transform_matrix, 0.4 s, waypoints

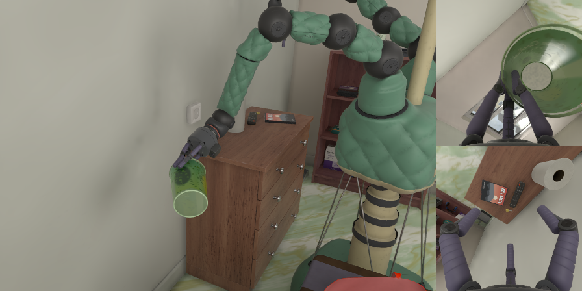R 684 -72 395, 0 0 -100, 0 100 0, 102. L 330 761 148, -19 92 -35, -7 -37 -93, 10. Camera -448 1352 627, 66 -64 -39, -68 -73 3
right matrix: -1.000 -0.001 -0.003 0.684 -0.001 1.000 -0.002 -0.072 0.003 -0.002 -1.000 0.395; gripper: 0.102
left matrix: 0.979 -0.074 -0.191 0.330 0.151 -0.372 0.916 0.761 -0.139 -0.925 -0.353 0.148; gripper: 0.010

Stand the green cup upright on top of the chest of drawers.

right matrix: -1.000 -0.001 -0.001 0.684 -0.001 1.000 -0.001 -0.071 0.001 -0.001 -1.000 0.395
left matrix: 0.953 0.302 -0.010 0.378 0.202 -0.610 0.766 0.612 0.225 -0.732 -0.643 0.209; gripper: 0.000
